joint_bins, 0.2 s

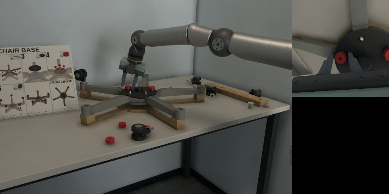R joints 0 76 -2 22 2 64 -114, 848 -11 89, 30 -1 -95, -88 -40 -28, 39. Torso joints 459. Camera 75 974 427, 54 -79 -30, -82 -57 1

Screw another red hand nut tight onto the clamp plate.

128 128 128 127 128 129 127 0 128
